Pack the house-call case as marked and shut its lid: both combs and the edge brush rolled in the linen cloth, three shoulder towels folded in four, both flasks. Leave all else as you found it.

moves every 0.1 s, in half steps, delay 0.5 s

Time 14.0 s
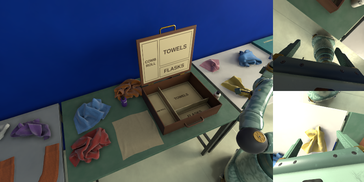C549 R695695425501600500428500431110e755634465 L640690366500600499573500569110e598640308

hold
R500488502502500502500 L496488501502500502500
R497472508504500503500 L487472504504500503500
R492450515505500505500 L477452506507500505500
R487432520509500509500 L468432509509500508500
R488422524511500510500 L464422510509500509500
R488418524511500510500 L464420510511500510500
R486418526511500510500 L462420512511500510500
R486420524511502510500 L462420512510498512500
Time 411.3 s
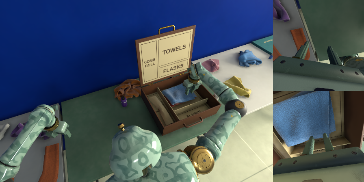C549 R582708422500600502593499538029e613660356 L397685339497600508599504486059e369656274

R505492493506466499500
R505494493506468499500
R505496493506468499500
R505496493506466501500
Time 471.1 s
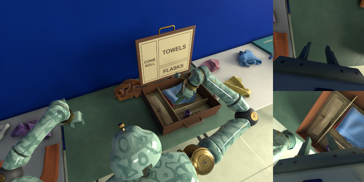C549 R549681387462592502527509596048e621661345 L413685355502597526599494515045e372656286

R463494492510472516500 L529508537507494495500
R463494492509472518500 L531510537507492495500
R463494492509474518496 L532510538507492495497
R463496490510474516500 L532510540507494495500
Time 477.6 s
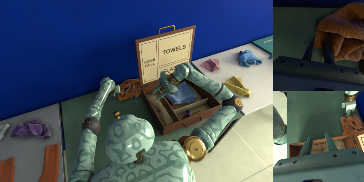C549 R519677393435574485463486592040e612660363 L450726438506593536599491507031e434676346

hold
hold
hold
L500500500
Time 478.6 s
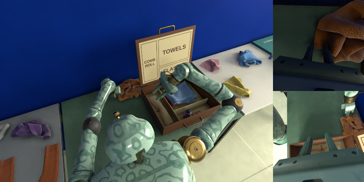C549 R519677393435574485463486592040e612660363 L450728438506593536599491507028e435677347

hold
hold
hold
L500500498500500500497
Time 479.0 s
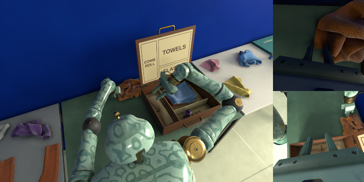C549 R519677393435574485463486592040e612660363 L450728438506593537599491507028e434677346

L500502500
hold
hold
hold
L498502498500500500495
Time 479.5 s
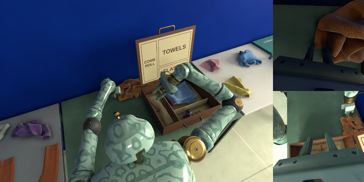C549 R519677393435574485463486592040e612660363 L450728438506593537599491507025e435677347

hold
L500502500
L500502500
L500502500500500500495
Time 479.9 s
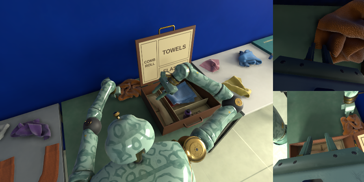C549 R519677393435574485463486592040e612660363 L450728438506593537599491507022e435677347

hold
hold
hold
hold
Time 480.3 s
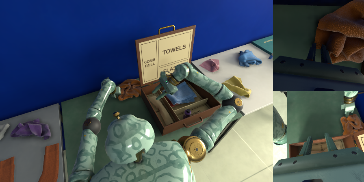C549 R519677393435574485463486592040e612660363 L450728438505593537599491507017e435677347

hold
L500502500500500500497
L500502500500500500507
hold
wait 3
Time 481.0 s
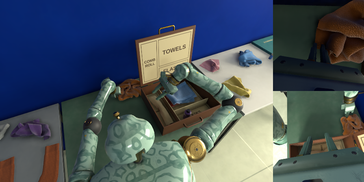C549 R519677393435574485463486592040e612660363 L450728438505593537599491507012e435677347

L500502500500500500497
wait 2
L500502498500500498506
hold
L498502500500500500495
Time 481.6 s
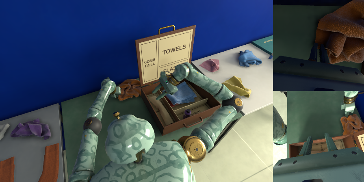C549 R519677393435574485463486592040e612660363 L450728438505593536599491507009e435677347

hold
hold
hold
hold
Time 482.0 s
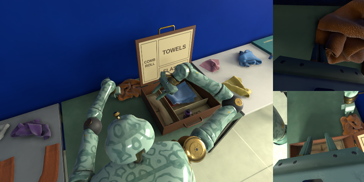C549 R519677393435574485463486592040e612660363 L450728438506593537599491507004e435677347

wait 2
L500496500502500500500
L500490500
L500484502504500503500
L504482503506500503500
L509488506506500501500
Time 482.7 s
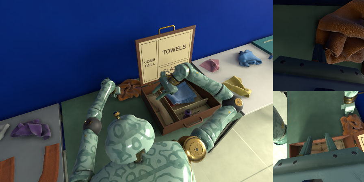C549 R519677393435574485463486592040e612660363 L450728438506593536599491507000e435677347

L511496510506500501500
L508502511506500503500
L507504507504500503500
L504508503
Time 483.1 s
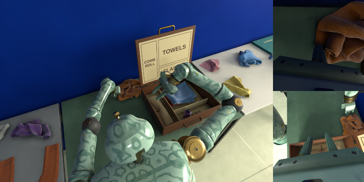C549 R519677393435574485463486592040e611660363 L450727438505592538599492507000e433677346

L502510500
hold
hold
hold
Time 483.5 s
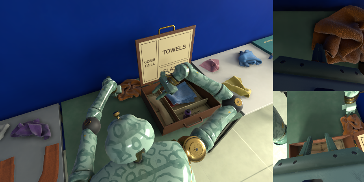C549 R519677393435574485463486592040e612660363 L452726440504591542600493506000e435676347

L498500498
hold
L500502500
hold
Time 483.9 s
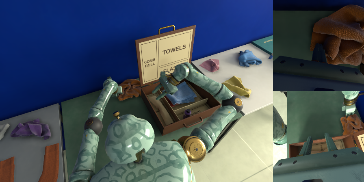C549 R519677393435574485463486592040e612660363 L452727441503591542600493507000e437677347

hold
hold
hold
L500502498
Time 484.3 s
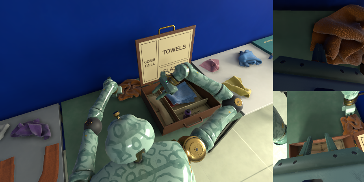C549 R519677393435574485463486592040e612660363 L452727441503591542600493507000e436677347

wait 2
L493500495
L485500490498500502500
L477502482494498501500
L471502477491498503500
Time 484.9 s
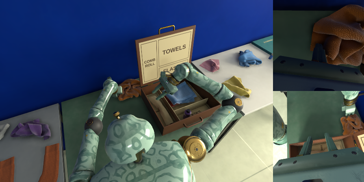C549 R519677393435574485463486592040e612660363 L452728441503591542600493507000e437677347

L467500477493498503500
L470500475493498503500
L472502473491498503500
L474502474489500502500e471494493
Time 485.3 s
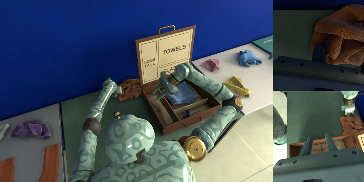C549 R519677393435574485463486592040e612660363 L451728440503591542600494507000e433678346

L474500472489502502500e471494493
L472500471489504502500e469498491
L474502470489504502500
L479502468489504502500
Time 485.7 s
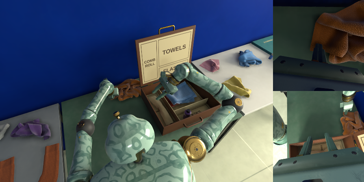C549 R519677393435574485463486592040e612660363 L445728435500593537600496509000e425679345

L479500466489504502500
L479502464489504502500
L481502465489504502500
L481502467489504502500
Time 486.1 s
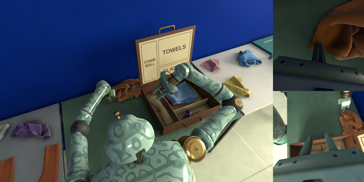C549 R519677393434574485463486592040e612660363 L439728429499595531600499508000e418678344

L481502467490504500500
L481502465490504500500
L484502463490504500500
L486502463490504500500
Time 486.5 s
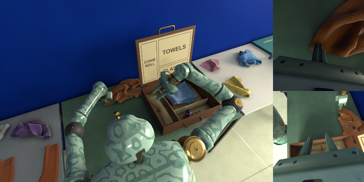C549 R519677393434574485463486592040e612660363 L434728422498597524600501505000e411679341

L486502463490506500500
L488500464490506500500
L488500464490504500500
L488502464492504501500
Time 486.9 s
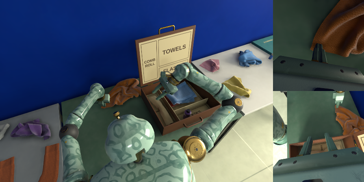C549 R519677393434574485463486592040e612660363 L430729415498598517600502501000e405679339

L493502468492504499500
L494502477494502499500
L498500488
L499500496
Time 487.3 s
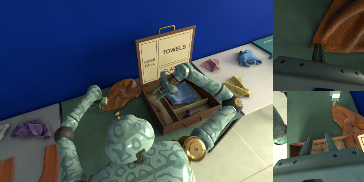C549 R519677393434574485463486592040e612660363 L428729407498599511600502497000e400679336

hold
hold
hold
hold
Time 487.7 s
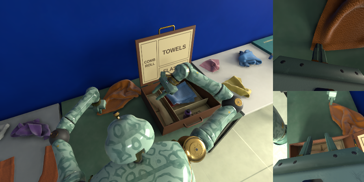C549 R519677393435574485463486592040e611660363 L426729401498600506600502495000e395679333

L500498500
L500492500
L500486500
L502482498500502500510
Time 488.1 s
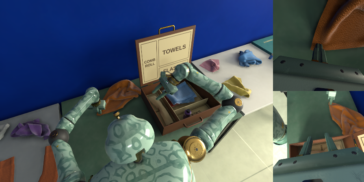C549 R519677393435574485463486592040e611660363 L425729401498600505600502495000e395678333

L502480498498510500509
L500478498498518502520
L497478495500524502500
L495478493500528500521
L495478491498528500500
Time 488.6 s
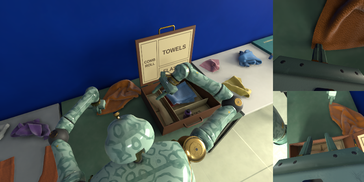C549 R519677393435574485463486592040e611660363 L425727401498600505600502495000e395678333

L496478489498528502506
L495482491498522502500
L495486493498516500500
L497492495
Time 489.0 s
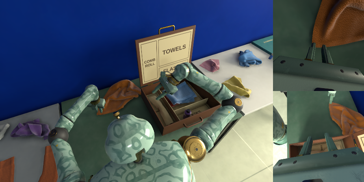C549 R519677393435574485463486592040e611660363 L425723400498600504599503483020e395675333

L500496498500502500500
hold
hold
L498504500500494498500
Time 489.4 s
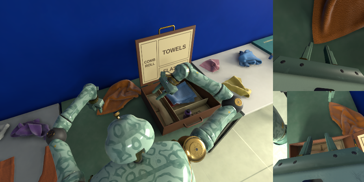C549 R519677393435574485463486592040e611660363 L424719398499600503593503464036e394674332

L497510504499486496500
L497516506497476493500
L499520508495470493497
L499522506495468493500
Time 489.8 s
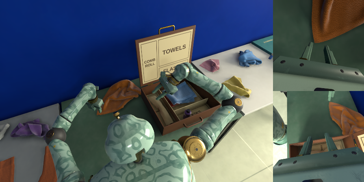C549 R519677393435574485463486592040e611660363 L424718398499600503592502461036e394674332

L501522504497470493500
L500520502499478494500
L500518500499486496500
L500516498
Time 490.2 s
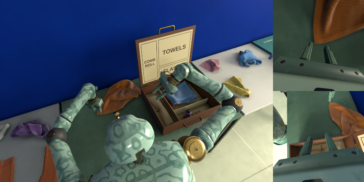C549 R519677393435574485463486592040e611660363 L423720399501600502595499470036e394674332

L502516498
L500512500
L500508500
hold
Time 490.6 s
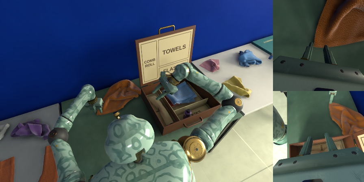C549 R519677393435574485463486592040e611660363 L423725400506600500599494491033e395676333

hold
hold
L500502498500500500496
hold
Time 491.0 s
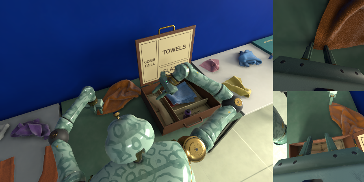C549 R519677393435574485463486592040e611660363 L423729400507600499600493494033e395678333

hold
hold
L500500500500500500495
hold
hold
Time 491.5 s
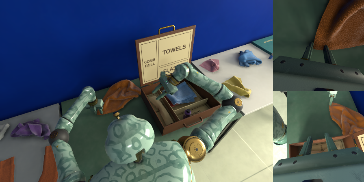C549 R519677393435574485463486592040e611660363 L423729400507600500600493494029e395679333

L500502498
L500502498500500500495
hold
hold
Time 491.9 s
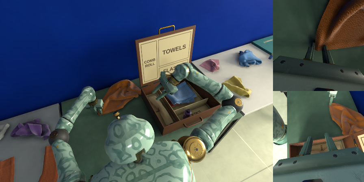C549 R519677393435574485463486592040e611660363 L423729400507600500600493494024e395679333

hold
L500500498500500500495
hold
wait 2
L500500500500500500496
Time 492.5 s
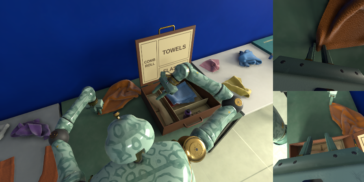C549 R519677393435574485463486592040e611660363 L423729400507600500600493494019e395679333

hold
L500500498500500500497
hold
L500502498500500500497
hold
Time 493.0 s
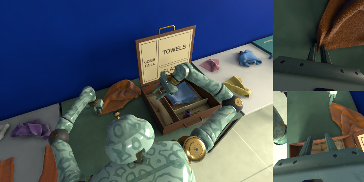C549 R519677393435574485463486592040e611660363 L423729400507600500600493494010e395679333

L500500500
hold
hold
hold
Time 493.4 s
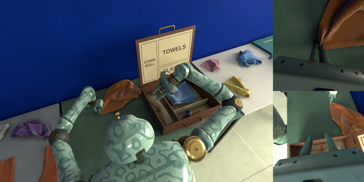C549 R519677393435574485463486592040e611660363 L423729400507600500600493494004e395679333

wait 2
L494494497502504500500
L487488494502506500500
L481478491504508501500
L478468488506510503500
L478464486506512503500
L478462484506512503500
L478458484506512501500
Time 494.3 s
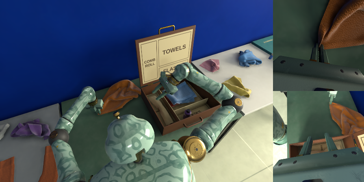C549 R519677393435574485463486592040e611660363 L423729400507600500600493493004e395679332

L479456482506512501500
L481454481508514503500
L481452481508518503500
L481446477508520501500
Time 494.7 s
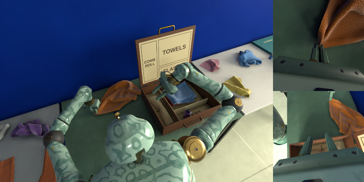C549 R519677393434574485463486592040e611660363 L419723398505600503599495485004e390676329

L484444471508520501500
L485440467508520501500
L487436466508520501500
L489434466508520501500
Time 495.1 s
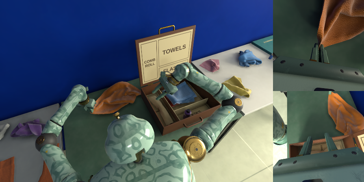C549 R519677393435574485463486592040e612660363 L414714394504600508597498476004e384672324

L493434467508520503500
L498436471508520503500
L504434474510520504500
L508436477509518506500
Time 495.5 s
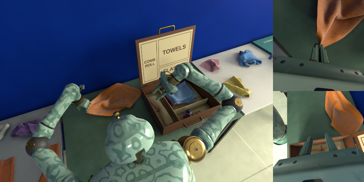C549 R519677393434574485463486592040e611660363 L410702389505599514592501462004e379668318

L509436479511516508500
L513436480511516510500
L513436480511516510500
L515434480511516510500
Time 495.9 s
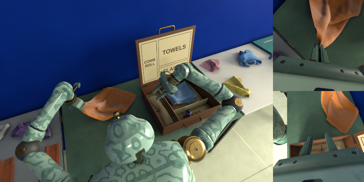C549 R519677393434574485463486592040e611660363 L409688382506598520586505449004e375661312

L517434480513516510500
L519434483513516510500e509472497
L517434484511516510500
L519434485511516510500
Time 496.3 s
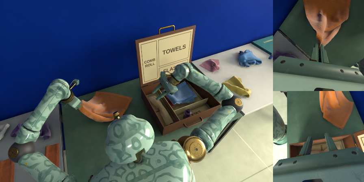C549 R519677393435574485463486592040e611660363 L411674378503596527578514439004e375654309

L518434487513514510500
L516434488513514510500
L518434491510514512500
L518434491510514512500
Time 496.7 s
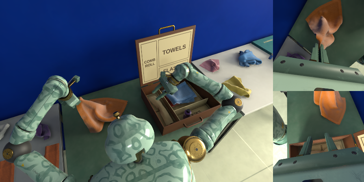C549 R519677393435574485463486592040e611660363 L414660374500594535569526432004e376647307

L519434493510512512500e522456489
L519434493512512512500
L521432495512512512500
L523432498512512512500
